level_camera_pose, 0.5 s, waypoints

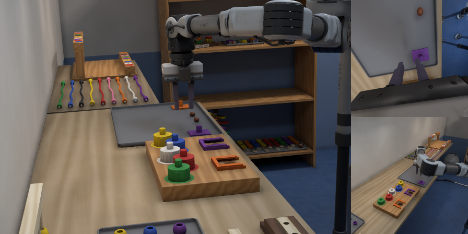R 5 391 1630, 0 100 -1, 99 0 16, 30. Base. Camera 481, -1 25 97, 100 5 0
R501598658500600499599500516030 B500500500

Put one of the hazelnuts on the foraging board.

R511608688500600499599500517030
